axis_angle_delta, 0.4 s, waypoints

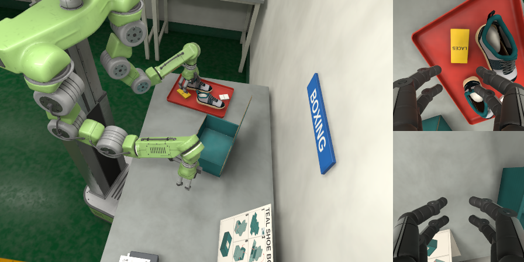R 499 -112 970, 0 0 -100, -2 100 0, 36, tips 18 -26 147, 18 26 147, -18 26 147, -18 -26 147. L 255 458 902, 1 0 -100, 41 91 1, 57, tips 18 37 147, 18 -37 146, -18 -36 146, -18 37 146. Base. Camera 667 -595 2014, -18 57 -80, 92 39 7

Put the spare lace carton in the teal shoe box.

right position: 0.0 0.0 0.0; gripper: 3.6; thumb: 0.0 0.0 0.0; index: 0.0 0.1 0.0; middle: 0.0 0.0 0.0; ring: 0.0 0.0 0.0
left position: -0.3 0.3 -8.5; rotation: -0.24 0.28 0.93 0.5; gripper: 5.8; thumb: 0.0 0.0 0.0; index: 0.0 0.0 0.0; middle: 0.0 -0.1 0.0; ring: 0.0 0.1 0.0
base: 0.0 0.0 0.0
